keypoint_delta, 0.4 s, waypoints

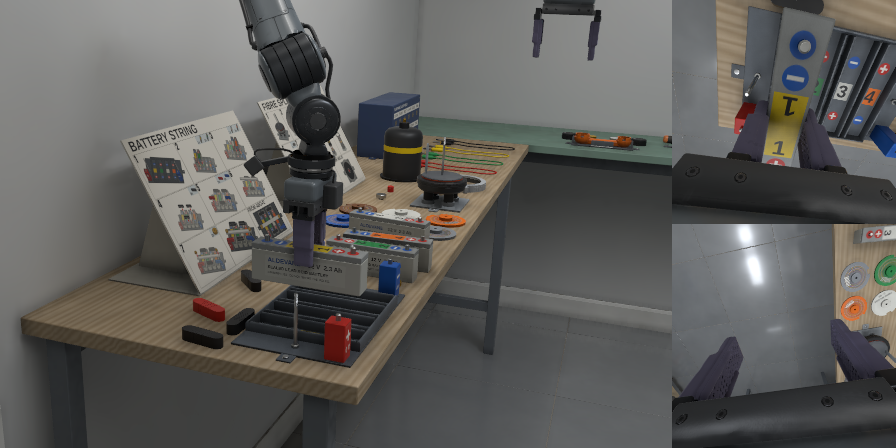R 456 93 1559, 0 100 0, -94 0 34, 94. L -29 376 1102, 0 100 0, 34 0 94, 34. Base. Camera 516, 1 29 96, 100 -3 0

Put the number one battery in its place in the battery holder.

R500500500 L500542500488501469510501532 B500500500
